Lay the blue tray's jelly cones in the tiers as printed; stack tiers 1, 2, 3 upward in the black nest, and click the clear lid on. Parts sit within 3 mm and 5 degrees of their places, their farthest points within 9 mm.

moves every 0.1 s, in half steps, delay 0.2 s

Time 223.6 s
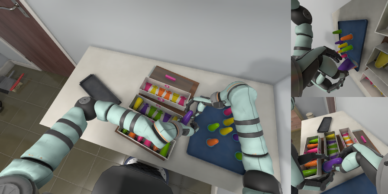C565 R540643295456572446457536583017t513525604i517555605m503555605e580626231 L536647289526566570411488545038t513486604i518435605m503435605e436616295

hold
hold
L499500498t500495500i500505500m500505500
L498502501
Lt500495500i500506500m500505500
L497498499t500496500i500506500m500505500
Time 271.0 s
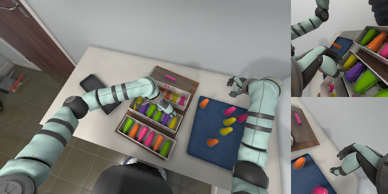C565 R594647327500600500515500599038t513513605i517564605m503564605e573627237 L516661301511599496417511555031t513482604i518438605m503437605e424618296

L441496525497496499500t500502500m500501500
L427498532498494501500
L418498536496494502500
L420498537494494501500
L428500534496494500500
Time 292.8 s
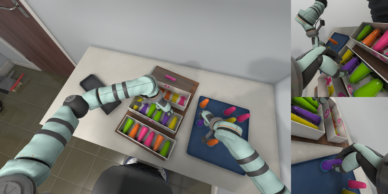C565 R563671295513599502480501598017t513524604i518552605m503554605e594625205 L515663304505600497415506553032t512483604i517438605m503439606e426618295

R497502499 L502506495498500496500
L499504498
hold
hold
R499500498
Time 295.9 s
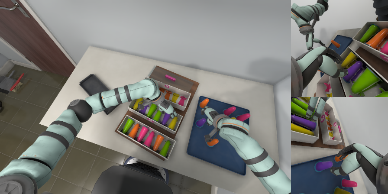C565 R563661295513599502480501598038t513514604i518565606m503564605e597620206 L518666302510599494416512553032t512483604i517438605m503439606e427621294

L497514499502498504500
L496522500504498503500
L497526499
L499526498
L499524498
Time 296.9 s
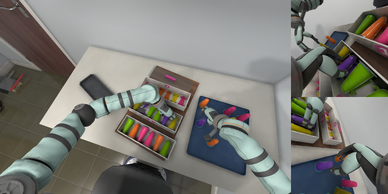C565 R563661295513599502480501598038t513514604i518565606m503564605e597620206 L518678302508600496415509552032t512483604i517438605m503439606e430626290

hold
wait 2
L497498499t500494500i500505500m500506500
hold
Li500505500
Li500501500m500502499
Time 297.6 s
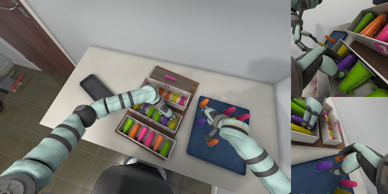C565 R563661295513599502480501598038t513514604i518565606m503564605e597620206 L518679302508600496415509552028t513481605i517440605m503441606e430626290

L497498499t501493498i500503499m500503498
R497496499 Lt501488497i500506498m501505498
Lt501488497
Lt501488497i500507498m500506498
hold
L498494496
L496492497
L496490497
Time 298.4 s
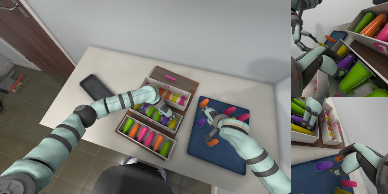C565 R563661295513599502480501598038t513514604i518565606m503564605e597620206 L518679302508600496415509552024t513479604i518443605m503442605e430626290

L496488495
L496488495
L498490496
L499492498
hold
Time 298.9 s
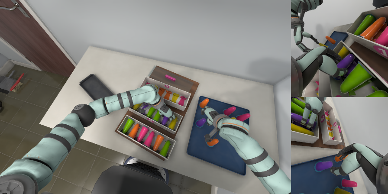C565 R563661295513599502480501598038t513514604i518565606m503564605e597620206 L517677302508600496415509552024t513479604i518443605m503442605e429626291

L497496499
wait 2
L496492497
L497488499
R497494499 L499478498
R494490501503500501500 L499466498
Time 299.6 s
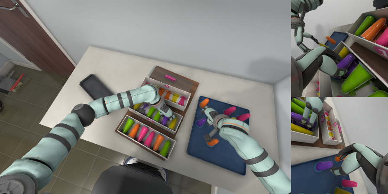C565 R563661295513599502480501598038t513514604i518565606m503564605e597620206 L517676302508600496415509552024t513479604i518443605m503442605e428625291

R486480504509500505500 L497448499
R479470508513500509500 L496436502498498501500
R472460511518502514500 L497430508495492503500
R467452513518502516500 L497432517490486502500
R463448515521500517500 L496438524486480504500
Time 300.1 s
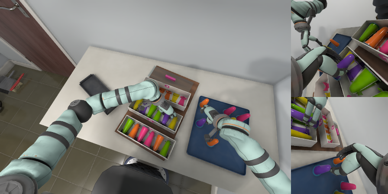C565 R560656297508599509480493598038t513514604i518565606m503564605e596621205 L517664302508600495414509551024t513479604i518443605m503442605e426618295

R462446518524500518500 L495444531485474505500
R462446518524500518500 L496450533482472504500
R463446515524502518500 L496452535482470504500
R463448515523502516500 L496452535482470504500
R462448518523500516500 L495452536482470504500
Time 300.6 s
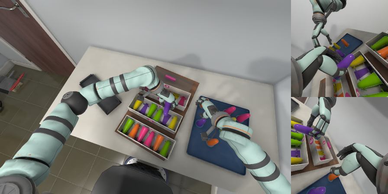C565 R550642302492595529484470594038t513514604i518565606m503564605e594624206 L517649310506598483405511529024t513479604i518443605m503442605e425610299

R462446518524500518500 L495454536482470504500
R461448516524500518500 L494454534482470504500
R463448515524502518500 L494452534482470504500t500488497
R464448517524502518500 L495454536483470506500
R462448518524500518500 L495454536481470507500
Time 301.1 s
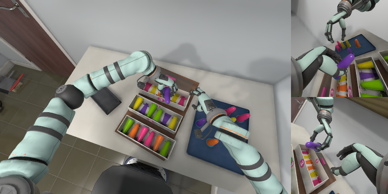C565 R540628308478584549492449585038t513514604i518565606m503564605e588631209 L516636320509594468400509499024t513479604i518443605m503442605e424602302

R462448518524500518500 L496454533482470504500
R461448516524502518500 L496454533482470504500
R463450515523502516500 L494454534482472504500
R467454513520500515500 L494458529485474505500
R472460511518500514500 L496464524486478504500
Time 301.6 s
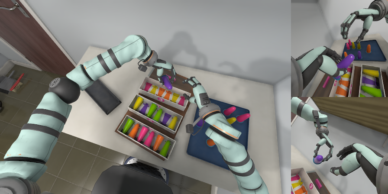C565 R529614314466567566503431572038t513514604i518565606m503564605e577639215 L515624329516588454405501470024t513479604i518443605m503442605e425594304

R479472508513500509500 L497474517490484502500
R487484506507500506500 L497484508496490502500
R494490501504500503500 L498490501498496501500
L499494498
hold
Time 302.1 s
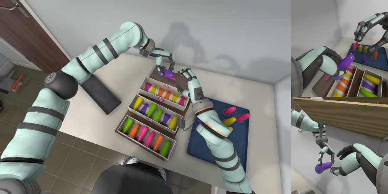C565 R524606317460556573510424564038t513514604i518565606m503564605e571643219 L515617335521584449411495456024t513479604i518443605m503442605e426589304

R499498498
hold
hold
R497500504t500503500i499496499m500497500
R493504510501498502500i499497499m500499500
R487512519499496503500t500507499i499495499m500498499
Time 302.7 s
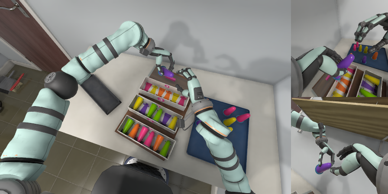C565 R524607317460555573510423563037t513515604i518564606m503564605e571643219 L515617335521583449411495456024t513479604i518443605m503442605e426589304

R485520529499496503500t500503500i500497500m500497500
R483522534499496503500t500503500i500498500m500498500
R480522533t500500501
R482518524t500501500i500499500
R487510515t500506499i500496500m500498500
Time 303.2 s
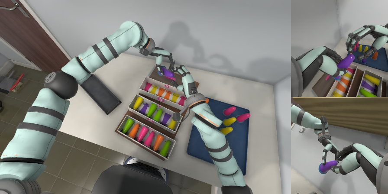C565 R519612326456555571509424564028t513520604i517560605m503561605e567643223 L515617335520583449411495456024t513479604i518443605m503442605e426589304

R493504508t499500500i500499500m500499500
R496500502
hold
Rt500498500
hold
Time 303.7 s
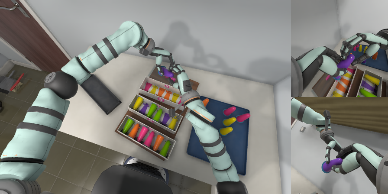C565 R518614328456555571510424564027t512520604i517559605m503559605e565643224 L515617335521583449411495456024t513479604i518443605m503442605e426589304

hold
R499498498501500502500t500505500i500496500m500495500
R500498500t500505500
Rm500495500
Ri500496500m500495500
Rt500499500i500501500m500495500
Rt500503500i500499500m501500500
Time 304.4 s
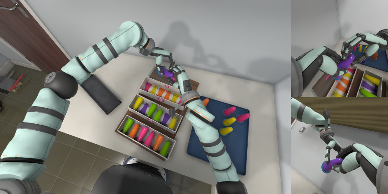C565 R518615329456554571510424564020t513523605i518555605m503554605e565643224 L515617335521583449411495456024t513479604i518443605m503442605e426589304

Rt501508498i500497499m501500499
Rt501511498i500495499m500499499
Rt500507498i500496499
Rt500507498m500497499
Rt501507498i500495499
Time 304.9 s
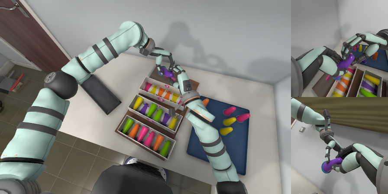C565 R518615329456554571510424564018t513524604i518555605m503554605e565643224 L515617335521583449411495456024t512479604i518443605m503442605e426589304

hold
hold
Rt500507498
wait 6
Lt500494499i500503500m501503500
L499494498t500499500i500501500m500501500
Lt500501500i500499500m500499500
L498496496t500502500i500498500m500498500
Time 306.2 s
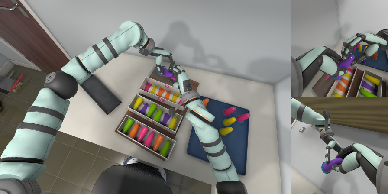C565 R518615329456554571510424564018t513524604i518555605m503554605e565643224 L515617335521583449411495456024t512479604i518443605m503441606e426589304

R498496496 Lt500502500i500497500m500497500
Lt500503500i500497500m500497500
R499496498 Lt500505500i500496500m500496500
L499496498i500496500m500497499
L498492501
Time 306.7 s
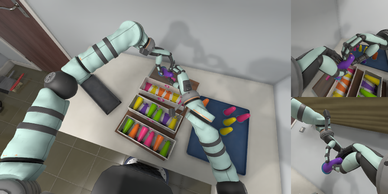C565 R518614328456554571510424564018t513524604i518555605m503554605e565643224 L515617335521583449411495456031t512482605i518439605m503438606e426589304

L497486504
L493476510i500499500
L490466516
L490466516
L493472512
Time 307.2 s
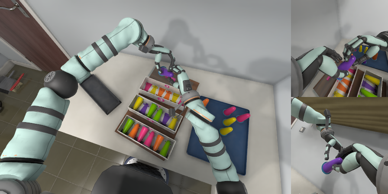C565 R518614329456554571510424564018t513524604i518555605m503554605e565643224 L514613337521583449410495456037t512486605i518436605m503436605e427587304

L496482506
hold
L499496498
hold
hold
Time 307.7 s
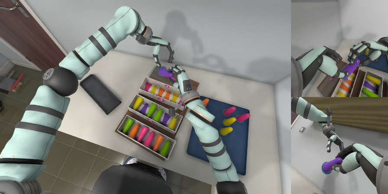C565 R518614329456554571510424564018t513524604i518555605m503554605e565643224 L513609340521583449410495456038t512486605i518436605m503435605e429584304

R500488496 L498496496t501498500i500502500m500502500
R501480493 Lt501495499m500501500
R508480479500500504500 Lt500498500m500501500
R519482460500502509500 Lt500496500i500502500m500501500
R530492437499504512500 Lt500501500i500501500
R538506420498504514500 L498498496i500499500
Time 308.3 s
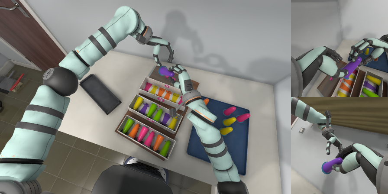C565 R519611326455554571512424564018t513524604i518555605m503554605e566644222 L512609340521583449411495456033t513483604i518437605m503437605e429584304

R540514415499506516500 L497506499504500498500t500502500i500499500
R539518418499506516500 L497520504505502496500
R529514435498504514500 L492544511509504491500e498526501
R519510456498502510500 L489566518515506489500
R509506476 L488584526518508487500
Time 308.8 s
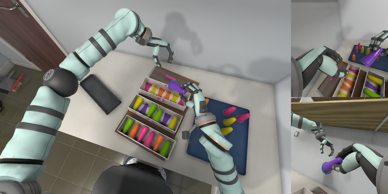C565 R529614305452548573525428565018t513524604i518555605m503554605e569650199 L512613341522584451410498457034t513484604i518437605m503438605e428588304

R504502489 L487596528519508484500
L486600526519510484500
L487594524519510484500
L494572507518508487500
L503544488515506489500
